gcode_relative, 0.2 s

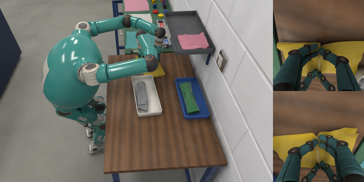R 456 7 25, 5 1 -100, 4 100 1, 0, tips 0 -8 143, 12 9 146, -12 8 145. L 559 2 26, -5 2 -100, -5 -100 -2, 0, tips 0 8 143, 12 -9 145, -12 -8 145. Base. Camera 89 -1152 1045, 18 65 -74, 96 -27 -1

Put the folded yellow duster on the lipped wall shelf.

T1 G91 G1 X-5.8 Y1.5 Z6.7
T2 G91 G1 X-6.4 Y1.7 Z7.7
